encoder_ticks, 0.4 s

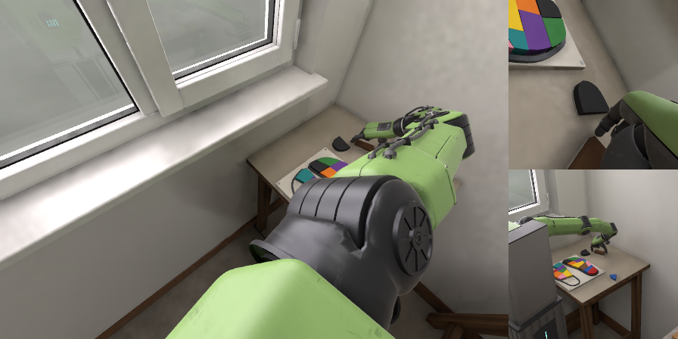R joints -49 72 26 62 48, 121 -755 21, 9 -27 -96, 95 31 0, 57, tips 15 -3 124, 15 96 125, 7 43 74, -10 40 66. Torso joints 688. Base. Head -49 56. Camera 97 -54 631, 37 -43 -82, -75 -66 0
1486,2866,2341,2758,2591,57,15,-3,124,15,96,125,7,43,74,-10,40,66,688,0,0,2048,1493,2680

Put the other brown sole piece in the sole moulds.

1486,2864,2346,2751,2586,49,15,2,124,15,91,125,7,43,73,-10,40,65,688,0,0,2048,1494,2679
